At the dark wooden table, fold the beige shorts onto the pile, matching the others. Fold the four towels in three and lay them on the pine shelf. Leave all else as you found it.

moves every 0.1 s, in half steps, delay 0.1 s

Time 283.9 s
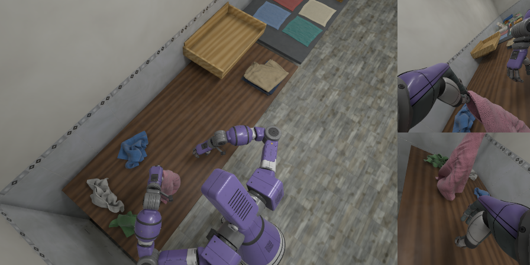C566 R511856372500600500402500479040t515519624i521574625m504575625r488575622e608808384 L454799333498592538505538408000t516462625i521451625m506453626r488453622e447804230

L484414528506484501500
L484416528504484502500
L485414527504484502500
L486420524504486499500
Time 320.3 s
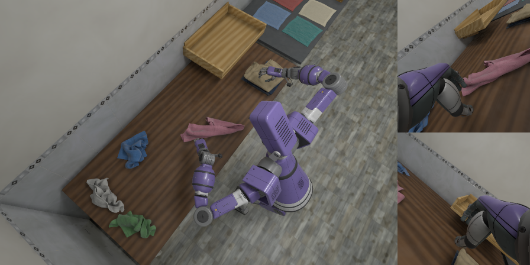C566 R616831502461591517417457535040t515519624i521574625m504575625r488575622e682755436 L506847377496599512528512405045t515483624i521423625m504423625r488422622e512809273

L422496439
L422496439497498500500
L428496442496498501500
L456498463497500500500
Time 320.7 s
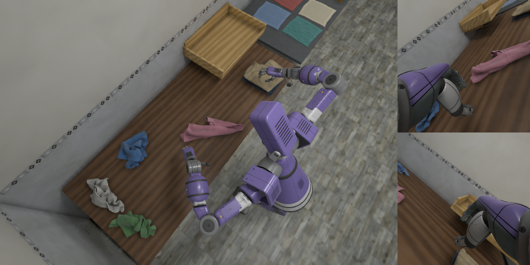C566 R616831502461591517417457535040t515519624i521574625m504575625r488575622e682755436 L491846365497599510529510405045t515483624i521423625m504423625r488422622e516805266

L486500488
hold
hold
hold
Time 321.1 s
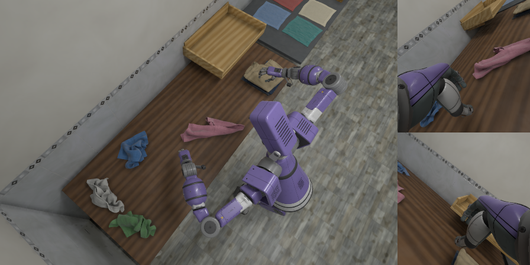C566 R616831502461591517417458535040t515519624i521574625m504575625r488575622e682754436 L487846362497600509529509405045t515483624i521423625m504423625r488422622e518804264

R500504500
R498512501497502500500
R497522502496506498500
R494534502495508496500e509522508
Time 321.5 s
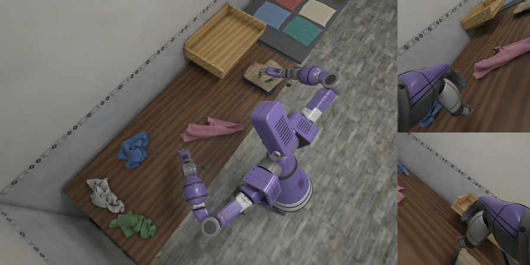C566 R616833502462591516417458537040t515519624i521574625m504575625r488575622e682755437 L487846362497600509529509405045t515483624i521423625m504423625r488422622e518804264

R493544501494510495500e514532512
R489552499492512493500e515538516
R483560501493514491500e516548521
R479566499493516491500e513556523
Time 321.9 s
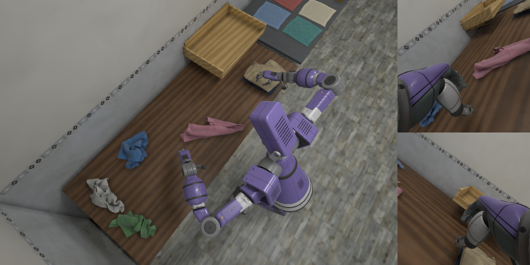C566 R614844502467593514418464545040t515519624i521574625m504575625r488575622e685762440 L487846362497600509529509405045t515483624i521423625m504423625r488422622e518804264

R471570495493518491500e511562524
R464568493494518489500
R456564489494518489500e499572528
R449560486494518489500e490576530
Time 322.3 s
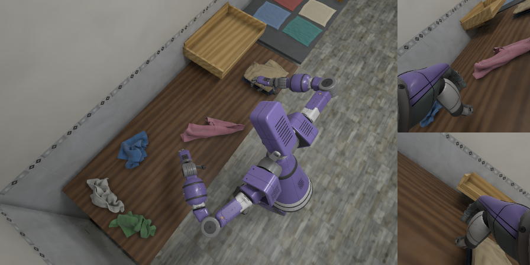C566 R607859501476596512423474558040t515519624i521574625m504575625r488575622e687775445 L487846362497600509529509405045t515483624i521423625m504423625r488422622e518804264

R445550487500520490500e486580528
R437542481501520492500e479584529 Le500494500
R431528480504522495500
R429518477504522495500
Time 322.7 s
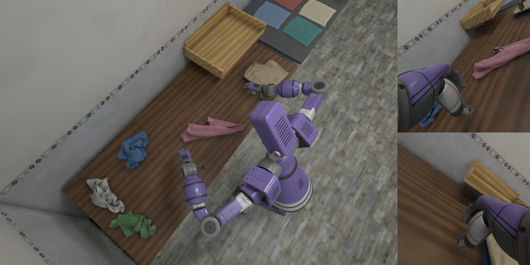C566 R594870497484598514431479569040t515519624i521574625m504575625r488575622e684793452 L487846362497600509529509405045t515483624i521423625m504423625r488422622e518804264

R424510468505522496500
R421498460503524500500e440578524
R413498436494522502500e423574524
R406500411487518503500e410568521
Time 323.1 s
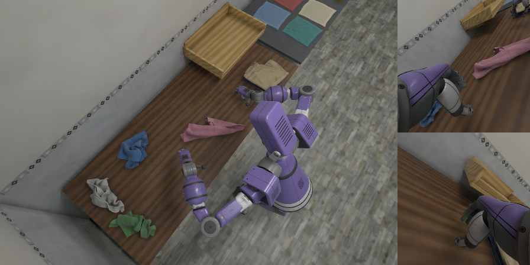C566 R577871489488598518444479580040t515519624i521574625m504575625r488575622e673811457 L487847362497600509529509405045t515483624i521423625m504423625r488422622e518804264

R410500393483512501500e401558516
R417494387483506498500e397546511
R430486390486502495500e398532508
R439478395491500495500e400520504
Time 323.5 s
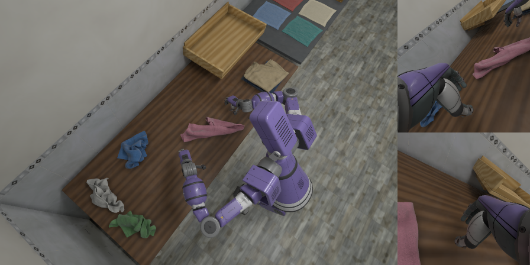C566 R558870465489599507450489586040t515519624i521574625m504575625r488575622e652824461 L487846362497600509529509405045t515483624i521423625m504423625r488422622e518804264

R452472406496498495500e406510499
R462470418499496496500e416502496
R472472428501496494500e424498493
R480474442504498495500e435494492
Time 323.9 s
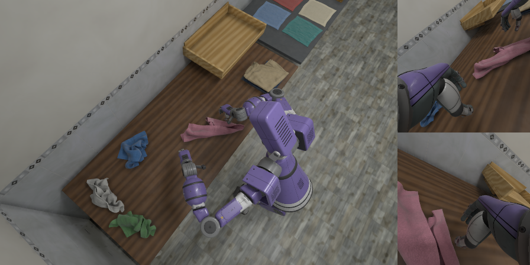C566 R547863443493600504448493585040t515519624i521574625m504575625r488575622e627827461 L487846362497600509529509405045t515483624i521423625m504423625r488422622e518804264

R487478454505498496500e448494492
R490482465503498498500e459494493
R494488476503498498500
R497492490
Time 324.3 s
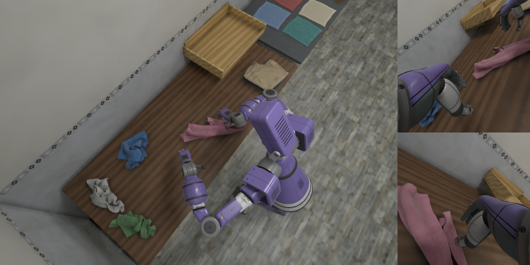C566 R545860436495600507447491585040t515519624i521574625m504575625r488575622e619826459 L487847362497600509529509405045t515483624i521423625m504423625r488422622e518804264

hold
hold
L509508515510504503500t500499500i500501500r500501500
L519516531522508506500t500495500i500505500m500504500r500505500
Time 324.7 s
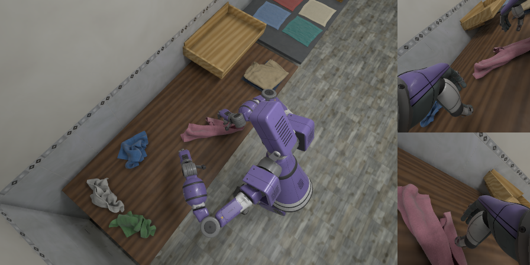C566 R545859435495600508447491584040t515519624i521574625m504575625r488575622e617826459 L488847363497599512528512405045t515483624i521423625m504423625r488422622e518804264

L523520536528508506500
L520520535528508506500t500495500i500504500m500504500r500505500
L520518535528510506500t500499500i499500500m500499500
L521518537528510506500t500494499i500503500m500501500
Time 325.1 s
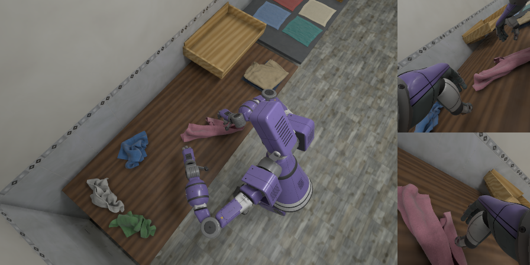C566 R545859435495600508447491584040t515519624i521574625m504575625r488575622e618826459 L492851371494595530522530407035t515478624i521428625m504427625r488428622e519806263

L523520536528508506500t500499500i500502500
L520518533528508506500t500496500m500501500
L513512520t501491498i500505499m500503500
L505504506506500501500t500499500i500501500m500500501
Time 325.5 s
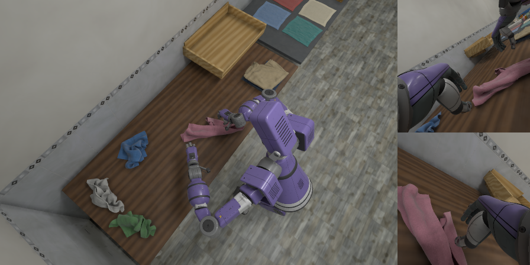C566 R545859435495600508447491584040t515519624i521574625m504575625r488575622e618826459 L496854379492587549514549414029t516473624i521431625m504428625r488429622e518810264

Lt499504500i500499500m500501500
L499500498500500500500t499506501
Lm500501500
hold
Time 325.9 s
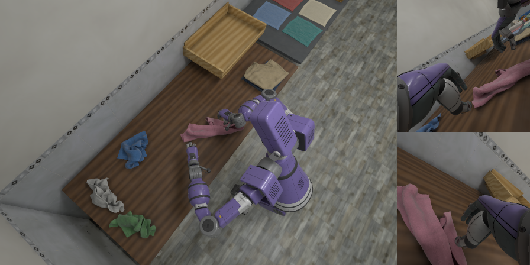C566 R545859435495600508447491584040t515519624i521574625m504575625r488575622e618826459 L496854379492587549514550414031t515476624i521430625m504429625r488429622e519810264

B500500499
B500503493
B500508481
B500514467
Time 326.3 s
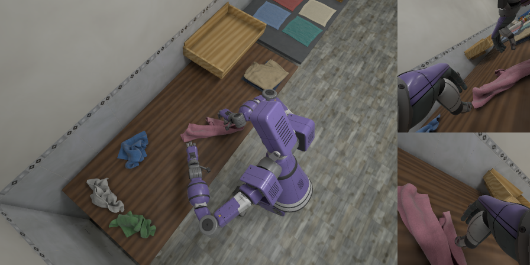C566 R547859436495600508449491586040t515519624i521574625m504575625r488575622e620826458 L497854382493587549512550414032t515476624i521430625m504429625r488429622e516810265

R497500497 B500519455
B501523445
B501527436
B501529430
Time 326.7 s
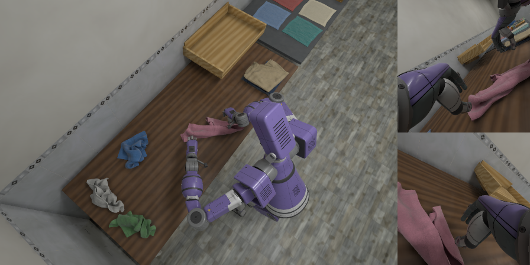C566 R557859439497600508464491593040t515519624i521574625m504575625r488575622e632826449 L498854394501587550498550413032t515476624i521430625m504429625r488429622e499810276

B502530427
L500500500 B502531426
B502529430
B501528433
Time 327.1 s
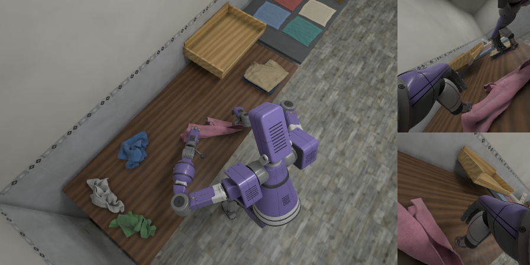C566 R569859441498600509482491598040t515519624i521574625m504575625r488575622e644826438 L503854408511587549481550415032t515476624i521430625m504429625r488429622e483810290

B501525440
B501521448
B500516461
B500511474
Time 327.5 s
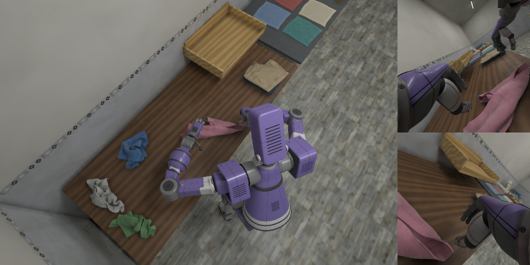C566 R581859441500600509500491600040t515519624i521574625m504575625r488575622e654826424 L510854420519587546466550420032t515476624i521430625m504429625r488429622e468810309

B500505487
hold
hold
hold
